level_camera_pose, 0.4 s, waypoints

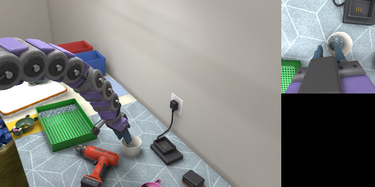R -34 740 884, 33 93 18, 71 -12 -69, 40. Base. Camera 797, 2 51 86, 100 -4 0
R491685471533593518571488431040 B500500500

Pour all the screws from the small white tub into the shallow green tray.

R492687471533593518571488431040
